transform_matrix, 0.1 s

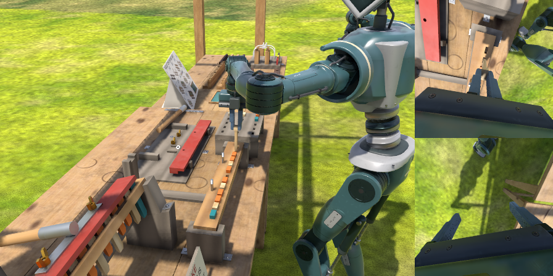R 266 -381 266, -1 0 -100, 64 77 -1, 110. L 328 349 197, 1 0 -100, -87 -50 -1, 13. Base. Camera -401 1260 703, 62 -66 -43, -73 -68 -3
right matrix: -0.769 0.639 -0.006 0.266 0.639 0.769 -0.003 -0.381 0.003 -0.006 -1.000 0.266; gripper: 0.110
left matrix: 0.497 -0.868 0.009 0.328 -0.868 -0.497 0.002 0.349 0.003 -0.008 -1.000 0.197; gripper: 0.013
base: 0.000 0.000 0.000

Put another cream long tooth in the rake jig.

left matrix: 0.497 -0.868 0.009 0.328 -0.868 -0.497 0.002 0.350 0.003 -0.008 -1.000 0.186; gripper: 0.008
